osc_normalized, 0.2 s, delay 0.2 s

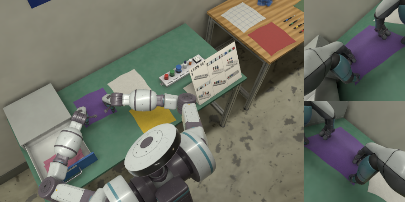R 810 -84 20, 0 0 -100, 100 8 0, 46, tips 21 25 153, 30 91 154, 6 92 154. L 827 104 21, 0 0 -100, -97 23 0, 47, tips 21 -24 153, 30 -91 154, 6 -92 155. Base. Camera -260 201 1742, 46 -27 -85, -57 -82 -5

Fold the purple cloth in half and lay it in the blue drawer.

[0.000, 0.000, 0.000, 0.000, 0.000, 0.000, 0.21, 0.000, 0.000, 0.000, 0.000, 0.000, 0.000, 0.000, 0.000, 0.000, 0.005, 0.001, -0.007, 0.000, 0.000, 0.000, 0.21, 0.000, 0.000, 0.000, 0.000, 0.000, 0.000, 0.000, 0.000, 0.000, 0.000, 0.000, 0.000]
